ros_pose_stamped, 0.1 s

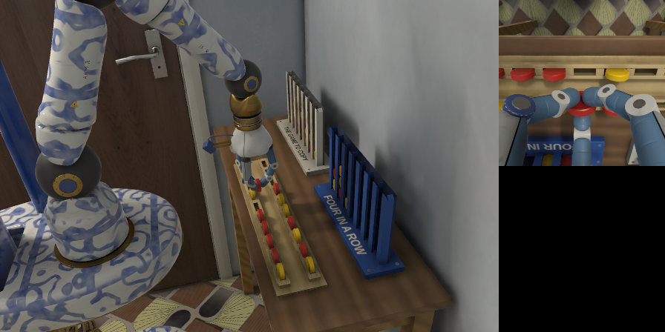R 413 78 849, 1 0 -100, 50 87 0, 8, tips 0 -11 145, 10 4 144, -13 8 146. Base. Camera 287 -728 1425, 12 83 -54, 98 -20 -9
pose: {position: {x: 0.4128, y: 0.0783, z: 0.8487}, orientation: {x: 0.257, y: 0.966, z: 0.001, w: 0.007}}
gripper: {position: 0.0081}
thumb: {thumb_x: 0.0000, thumb_y: -0.0110, thumb_z: 0.1446}
index: {index_x: 0.0097, index_y: 0.0040, index_z: 0.1440}
middle: {middle_x: -0.0126, middle_y: 0.0077, middle_z: 0.1464}
base: {forward: 0.0000, left: 0.0000, turn_left: 0.000}

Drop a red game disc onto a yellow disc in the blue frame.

pose: {position: {x: 0.4344, y: 0.0689, z: 0.8973}, orientation: {x: 0.257, y: 0.966, z: 0.000, w: 0.006}}
gripper: {position: 0.0000}
thumb: {thumb_x: 0.0000, thumb_y: -0.0078, thumb_z: 0.1428}
index: {index_x: 0.0069, index_y: 0.0066, index_z: 0.1432}
middle: {middle_x: -0.0042, middle_y: 0.0004, middle_z: 0.1417}
base: {forward: 0.0002, left: 0.0000, turn_left: 0.000}
